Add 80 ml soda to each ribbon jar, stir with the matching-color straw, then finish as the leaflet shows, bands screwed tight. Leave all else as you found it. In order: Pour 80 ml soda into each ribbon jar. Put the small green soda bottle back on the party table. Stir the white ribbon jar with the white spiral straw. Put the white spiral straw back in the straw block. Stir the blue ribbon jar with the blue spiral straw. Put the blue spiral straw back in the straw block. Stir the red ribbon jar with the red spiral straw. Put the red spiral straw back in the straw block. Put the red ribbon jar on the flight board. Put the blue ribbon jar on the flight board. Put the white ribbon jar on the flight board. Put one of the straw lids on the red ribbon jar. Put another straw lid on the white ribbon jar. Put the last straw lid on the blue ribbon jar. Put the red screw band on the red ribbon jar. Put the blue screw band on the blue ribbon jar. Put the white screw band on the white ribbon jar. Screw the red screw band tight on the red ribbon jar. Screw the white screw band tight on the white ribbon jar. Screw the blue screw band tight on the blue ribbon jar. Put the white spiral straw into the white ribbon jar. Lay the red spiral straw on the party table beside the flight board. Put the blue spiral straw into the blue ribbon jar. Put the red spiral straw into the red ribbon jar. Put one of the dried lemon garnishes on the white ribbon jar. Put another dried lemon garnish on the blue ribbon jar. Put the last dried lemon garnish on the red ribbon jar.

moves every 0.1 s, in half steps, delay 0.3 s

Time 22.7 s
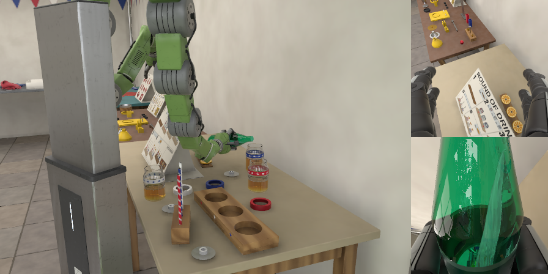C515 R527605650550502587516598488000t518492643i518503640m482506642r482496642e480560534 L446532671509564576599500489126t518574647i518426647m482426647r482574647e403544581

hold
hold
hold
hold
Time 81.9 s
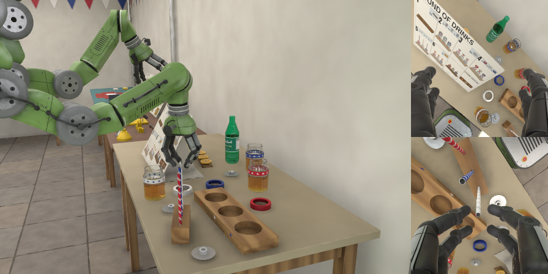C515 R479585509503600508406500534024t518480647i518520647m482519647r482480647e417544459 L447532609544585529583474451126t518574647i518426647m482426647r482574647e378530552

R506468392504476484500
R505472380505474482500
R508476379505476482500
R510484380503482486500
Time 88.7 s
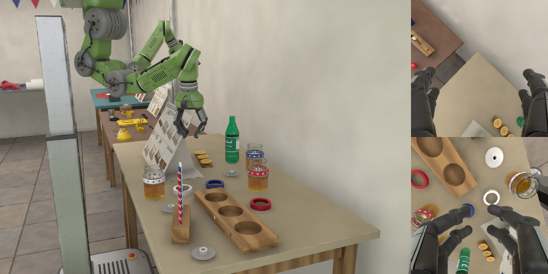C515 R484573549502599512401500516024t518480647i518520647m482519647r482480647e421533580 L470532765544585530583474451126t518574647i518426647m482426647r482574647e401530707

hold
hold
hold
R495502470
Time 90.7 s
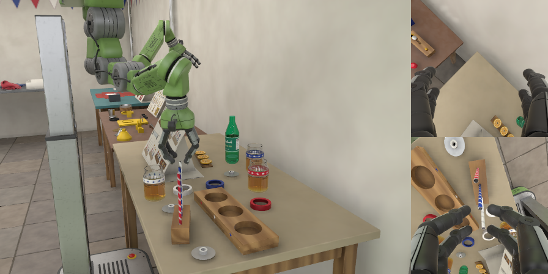C515 R478577495502599514400500509024t518480647i518520647m482519647r482480647e434525549 L470532764544585530583474451126t518574647i518426647m482426647r482574647e401530707

R496506507
R497516514500498500500
R497526514
R499534511
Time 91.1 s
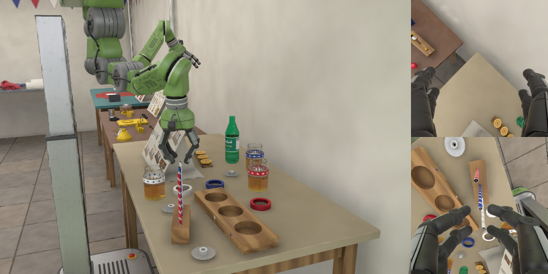C515 R478577495502599514400500509024t518480647i518520647m482519647r482480647e434525549 L470532764544585530583474451126t518574647i518426647m482426647r482574647e401530707

R499530506
R496520503
R497508501
R497502501
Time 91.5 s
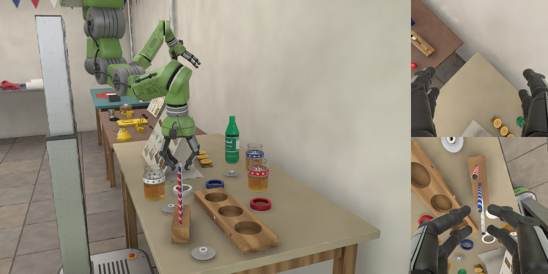C515 R478584498501599514400500508024t518480647i518520647m482519647r482480647e433528551 L470532765544585530583474452126t518574647i518426647m482426647r482574647e401530707

hold
hold
hold
hold
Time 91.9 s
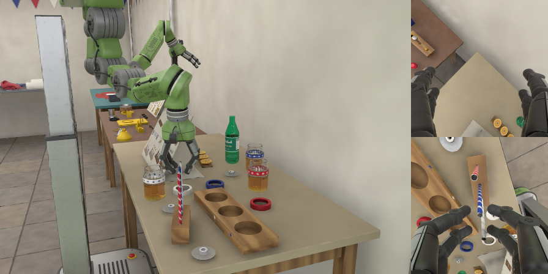C515 R478586498501599514400500508024t518480647i518520647m482519647r482480647e433530552 L470532764544585530583474451126t518574647i518426647m482426647r482574647e401530707

hold
R499496502
hold
R497498501
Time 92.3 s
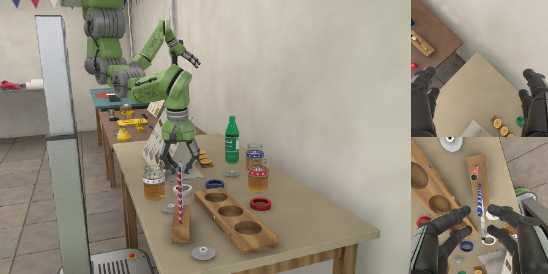C515 R478586498502599514400500508024t518480647i518520647m482519647r482480647e433530552 L470532764544585530583474451126t518574647i518426647m482426647r482574647e401530707

hold
Rt500503500i500497500m500497500r500503500
Rt500505500i500495500m500495500r500505500
Ri500495500r500505500
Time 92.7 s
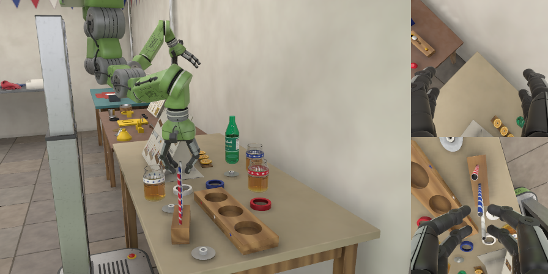C515 R478586498501599514400500508024t518480647i518520647m482519647r482480647e433530552 L470532764544585530583474451126t518574647i518426647m482426647r482574647e401530707

Rt500505500i500495500m500495500r500505500
Rt500505500i500495500m500495500r500505500
Rt500505500i500495500m500495500r500505500
Rt500505500i500495500m500495500r500505500
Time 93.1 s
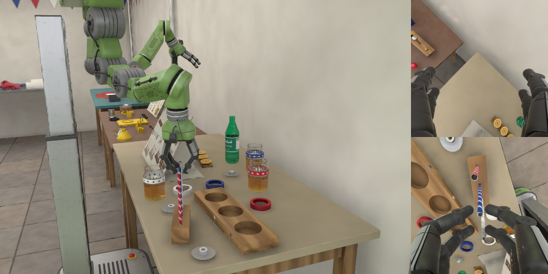C515 R478586498502599514400500508015t518484647i518516647m482515647r482484647e433530552 L470532764544585530583474451126t518574647i518426647m482426647r482574647e401530707

Rt500505500i500495500m500495500r500505500
Rt501500500i500499500m500495500r500505500
Rt501502499i500497499m500497500
Rt500505498i500492497m500495498r500505498
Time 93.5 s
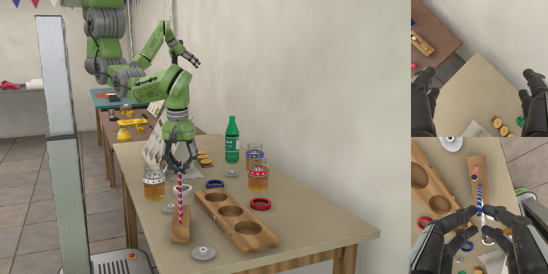C515 R478586498502599514400500508006t518490647i518511647m482510647r482490647e433530552 L470532764544585530583474451126t518574647i518426647m482426647r482574647e401530707

Rt500508497i500489496m500493496r500507496
hold
Rt500507497m500493496r500507496
Ri500490496m500493497r500507497
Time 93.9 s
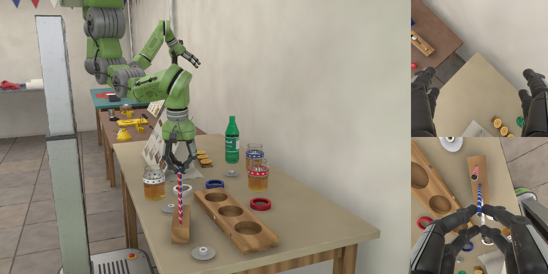C515 R478586498502599514400500508004t518490647i518510647m482507647r482493647e433530552 L470532764544585530583474451126t518574647i518426647m482426647r482574647e401530707

hold
hold
R497476501
R497450501
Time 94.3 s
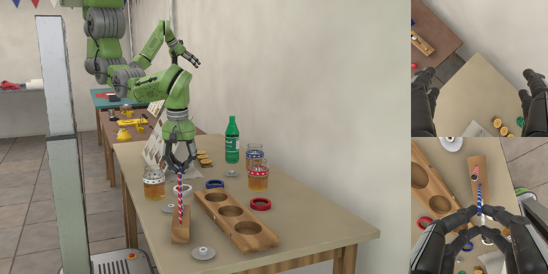C515 R478586498501599514400500508003t518491647i518510647m482506646r482494646e433530552 L470532764544585530583474451126t518574647i518426647m482426647r482574647e401530707

R498428504
R499416506
R510422519501502498500
R525438538500502496500
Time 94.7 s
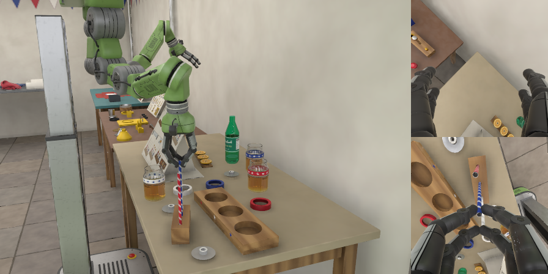C515 R478579498502599514400501508003t518491647i518510647m482506646r482494646e433528552 L470532764544585530583474451126t518574647i518426647m482426647r482574647e401530707

R539458562499504493500
R552472580501504489500
R558478587502504488500
R559478588500506487500
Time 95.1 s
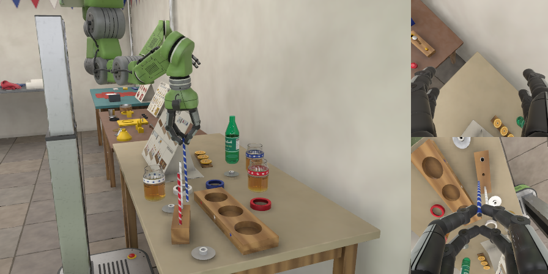C515 R483564503505599513401503510003t518491647i518510647m482506646r482494646e434520554 L470532764544585530583474452126t518574647i518426647m482426647r482574647e401530707

R558480590500506487500
R558482587502504488500
R558482587502504488500
R558480587500504487500
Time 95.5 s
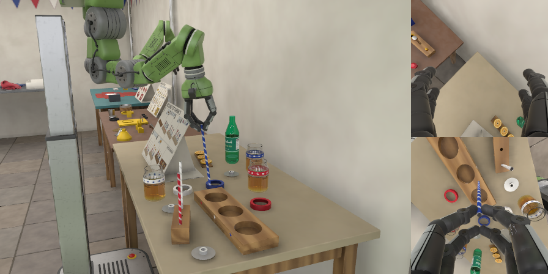C515 R496559522514598512402512514003t518491647i518510647m482506646r482494646e434523563 L470532765544585530584474452126t518574647i518426647m482426647r482574647e401530707

R558480587500502487500
R555480588498500487500
R553478592493494492500
R550478593487486495500
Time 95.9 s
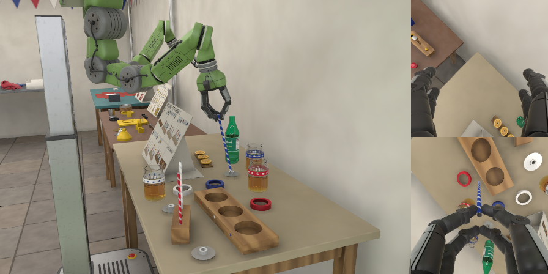C515 R510555541523597511404521517003t518491647i518510647m482506646r482494646e436528570 L470532765544585530583474452126t518574647i518426647m482426647r482574647e401530707

R544478596479478498500
R540478599475470500500
R539480600475466505500i501490496
R538486599479468509500i501490496
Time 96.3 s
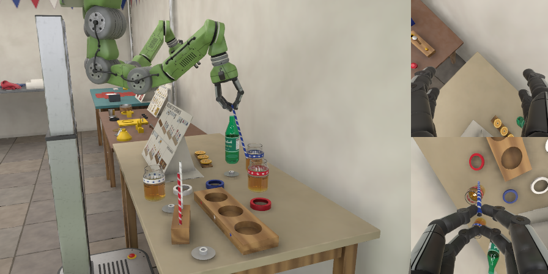C515 R522551561527596505404527508003t518491647i518510647m482506646r482494646e441530577 L470532765544585530583474452126t518574647i518426647m482426647r482574647e401530707

R538492599487472511500i501490496
R538498599498474512500i501490496
R539504598508478515500i501490496
R539508598515482519500i501490496
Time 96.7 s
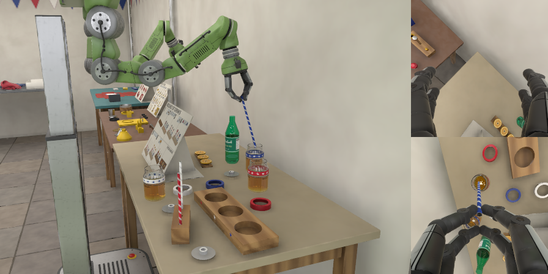C515 R531547583522597494404521480003t518491647i518510647m482506646r482494646e448525587 L470532765544585530583474452126t518574647i518426647m482426647r482574647e401530707

R537508597516486520500i502490496
R537508592517486518500i502490496
R533508583517488516500i502490496
R527506569516490513500i502490495
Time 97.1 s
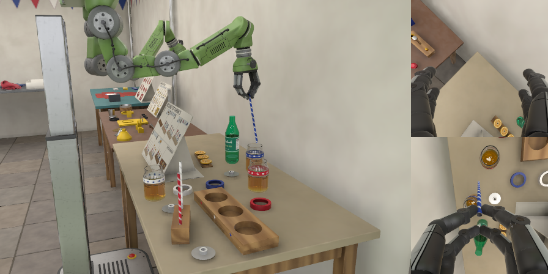C515 R539549605509600501406509466003t518491647i518510647m482506646r482494646e460516595 L470532765544585530583474452126t518574647i518426647m482426647r482574647e401530707

R517504545511494508500i502490495
R509502525507496504500i502490496
R502500510i502490496
R498498499503500499500i502490496
